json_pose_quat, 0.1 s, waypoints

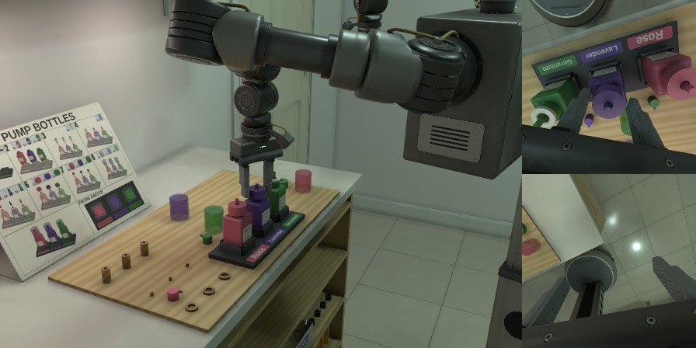R 489 -311 298, 0 0 -100, 0 -100 0, 110. L 436 251 127, 0 0 -100, 28 96 0, 49. Base. Camera -285 1118 595, 59 -72 -36, -77 -63 0
{"right": {"position": [0.489, -0.311, 0.298], "rotation": [0.000, -1.000, 0.000, 0.001], "gripper": 0.110}, "left": {"position": [0.436, 0.251, 0.127], "rotation": [0.000, 0.142, 0.990, -0.002], "gripper": 0.049}, "base": [0.000, 0.000, 0.000]}

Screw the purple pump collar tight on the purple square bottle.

{"right": {"position": [0.488, -0.312, 0.298]}, "left": {"rotation": [0.002, 0.098, 0.995, 0.000], "gripper": 0.028}}
